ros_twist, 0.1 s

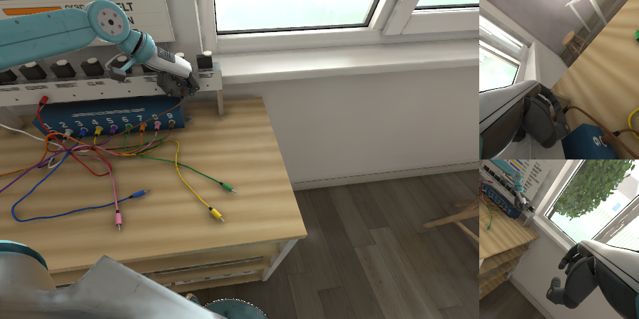R 432 -303 255, 16 23 -96, 76 59 27, 10, tips 17 29 106, 18 65 107, 6 44 74. L 574 360 107, 15 10 -98, -59 81 -1, 0, tips 19 -35 106, 20 -56 108, 7 -45 63. Base. Camera 183 28 447, 56 23 -79, 38 -92 0

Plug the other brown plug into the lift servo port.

right_twist: {linear: {x: 0.000, y: 0.000, z: 0.000}, angular: {x: 0.00, y: 0.00, z: 0.00}}
right_gripper: {position: 0.011}
right_thumb: {thumb_x: 0.000, thumb_y: 0.000, thumb_z: 0.000}
right_index: {index_x: 0.000, index_y: 0.000, index_z: 0.000}
right_middle: {middle_x: 0.000, middle_y: 0.000, middle_z: 0.000}
left_twist: {linear: {x: 0.007, y: 0.014, z: 0.021}, angular: {x: 0.29, y: -0.46, z: -0.37}}
left_gripper: {position: 0.000}
left_thumb: {thumb_x: 0.011, thumb_y: -0.019, thumb_z: -0.010}
left_index: {index_x: 0.003, index_y: 0.012, index_z: -0.012}
left_middle: {middle_x: 0.000, middle_y: 0.000, middle_z: 0.000}
cmd_vel: {linear: {x: 0.000, y: 0.000}, angular: {z: 0.00}}
